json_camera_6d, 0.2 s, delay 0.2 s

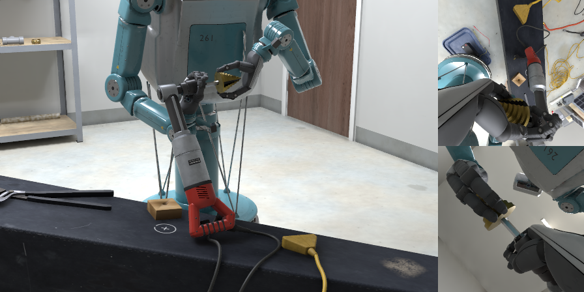R -43 -179 1707, 34 -17 -92, -11 -98 14, 0, tips 15 52 118, 22 54 124, 5 39 117. L 9 -185 1789, -92 20 -32, -7 -92 -38, 53, tips 16 -13 124, 20 -81 125, 4 -80 125. Camera 1101, 0 -96 -27
{"right": {"position": [-0.043, -0.179, 1.707], "rotation": [0.933, -0.050, 0.355, -0.105, -0.985, 0.139], "gripper": 0.000, "thumb": [0.015, 0.052, 0.118], "index": [0.022, 0.054, 0.124], "middle": [0.005, 0.039, 0.117]}, "left": {"position": [0.009, -0.185, 1.789], "rotation": [0.374, 0.334, -0.865, -0.068, -0.920, -0.385], "gripper": 0.053, "thumb": [0.016, -0.013, 0.124], "index": [0.020, -0.081, 0.125], "middle": [0.004, -0.080, 0.125]}}

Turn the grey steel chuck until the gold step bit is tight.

{"right": {"position": [-0.042, -0.180, 1.706], "rotation": [0.934, -0.039, 0.355, -0.088, -0.988, 0.125], "gripper": 0.000, "thumb": [0.024, 0.088, 0.090], "index": [0.019, 0.022, 0.103], "middle": [0.005, 0.035, 0.115]}, "left": {"position": [0.008, -0.187, 1.791], "rotation": [0.400, 0.327, -0.856, -0.077, -0.919, -0.387], "gripper": 0.037, "thumb": [0.020, -0.064, 0.106], "index": [0.020, -0.046, 0.115], "middle": [0.005, -0.061, 0.120]}}
